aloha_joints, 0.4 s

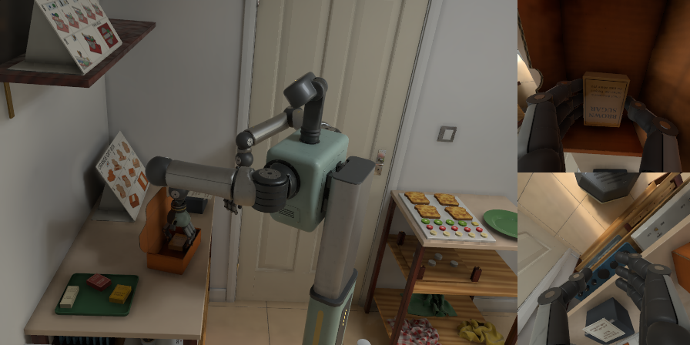R joints 87 50 -103 124 -73 -12 82, 423 -201 954, 6 7 -100, 16 98 8, 34, tips 0 -26 145, 23 25 147, 0 25 147, -23 25 147. L joints 90 16 -116 88 -64 1 0, 525 75 893, -1 0 -100, 95 31 -1, 55, tips 0 37 145, 23 -35 146, 0 -36 146, -23 -36 146. Torso joints 830. Base. Camera -411 1291 1972, 40 -80 -44, -87 -48 8
[1.567, 0.277, -2.029, 1.530, -1.115, 0.019, -0.003, 0.44, 0.000, 0.037, 0.145, 0.023, -0.035, 0.146, 0.000, -0.036, 0.146, -0.023, -0.036, 0.146, 1.521, 0.877, -1.798, 2.170, -1.282, -0.218, 1.425, 0.27, 0.000, -0.026, 0.145, 0.023, 0.025, 0.147, 0.000, 0.025, 0.147, -0.023, 0.025, 0.147, 0.830, 0.000, 0.000, 0.000]

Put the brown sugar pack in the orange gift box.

[1.528, 0.265, -2.044, 1.493, -1.085, -0.004, -0.024, 0.32, 0.000, 0.028, 0.143, 0.023, -0.031, 0.146, 0.000, -0.031, 0.146, -0.023, -0.031, 0.146, 1.521, 0.877, -1.798, 2.170, -1.281, -0.218, 1.424, 0.27, 0.000, -0.027, 0.145, 0.023, 0.025, 0.147, 0.000, 0.025, 0.147, -0.023, 0.024, 0.147, 0.830, 0.000, 0.000, 0.000]
